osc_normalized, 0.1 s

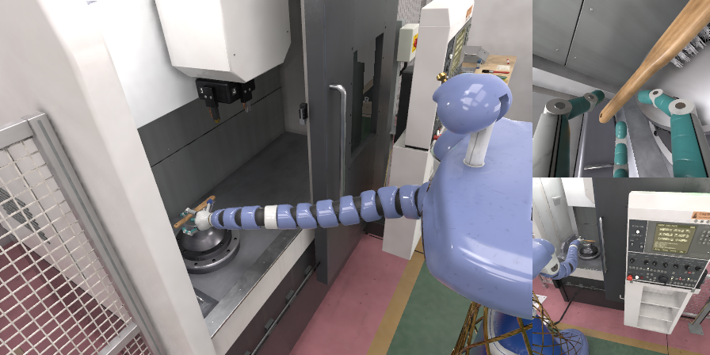R 1131 112 1117, 94 18 -31, -30 -6 -95, 55, tips 0 -36 147, 31 18 146, -31 18 146. Camera 49 821 2113, 53 -65 -55, -81 -57 -11

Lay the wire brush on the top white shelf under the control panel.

[0.014, 0.006, 0.001, 0.000, 0.000, 0.001, 0.31, 0.000, 0.039, -0.002, -0.024, -0.012, 0.000, 0.022, -0.014, 0.000]
